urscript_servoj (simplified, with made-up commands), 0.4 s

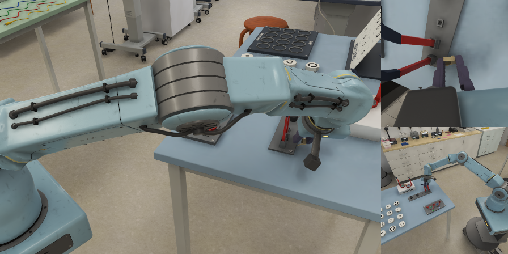R joints 55 68 46 64 -33 72 -92, 641 -293 35, 22 47 -86, 75 -64 -16, 20. Torso joints 489. Base. Camera 35 -595 534, 54 61 -58, 73 -69 -4
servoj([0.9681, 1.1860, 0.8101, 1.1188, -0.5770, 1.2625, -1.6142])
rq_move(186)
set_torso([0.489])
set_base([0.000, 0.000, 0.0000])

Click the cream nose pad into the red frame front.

servoj([0.9619, 1.0601, 0.8452, 1.0706, -0.6147, 1.4434, -1.6047])
rq_move(255)
set_torso([0.490])
set_base([0.000, 0.000, 0.0001])
